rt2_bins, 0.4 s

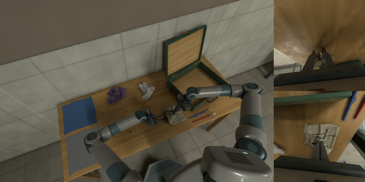R 509 -201 53, 0 34 -94, -100 0 0, 3. L 511 -56 21, 0 -62 -79, 100 -1 1, 35. Base. Camera 139 231 1168, 52 -16 -84, -36 -93 -4

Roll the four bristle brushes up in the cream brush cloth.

0 128 127 127 128 128 128 249 128 128 128 128 128 128 185 128 128 128
